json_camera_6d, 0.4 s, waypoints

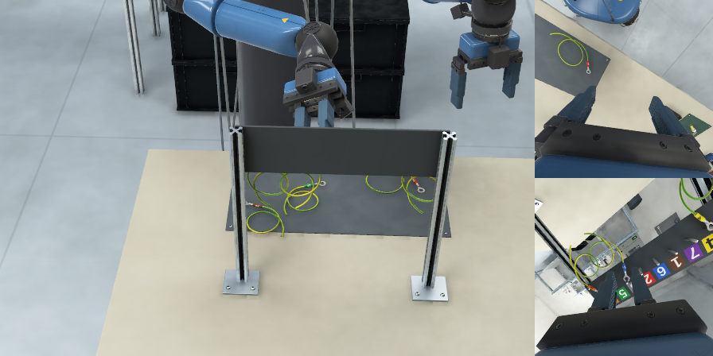R 74 -65 1425, -6 77 -63, 89 -25 -38, 29. L 395 -154 1633, 4 80 60, 96 -21 21, 94. Camera 1935, -2 -76 -65
{"right": {"position": [0.074, -0.065, 1.425], "rotation": [0.453, 0.585, 0.673, 0.890, -0.247, -0.383], "gripper": 0.029}, "left": {"position": [0.395, -0.154, 1.633], "rotation": [-0.292, -0.565, 0.772, 0.955, -0.207, 0.210], "gripper": 0.094}}

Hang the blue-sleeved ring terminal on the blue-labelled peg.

{"right": {"position": [0.073, -0.034, 1.399], "rotation": [0.446, 0.586, 0.676, 0.893, -0.242, -0.380], "gripper": 0.014}, "left": {"position": [0.395, -0.153, 1.633], "rotation": [-0.292, -0.565, 0.772, 0.955, -0.207, 0.210], "gripper": 0.094}}
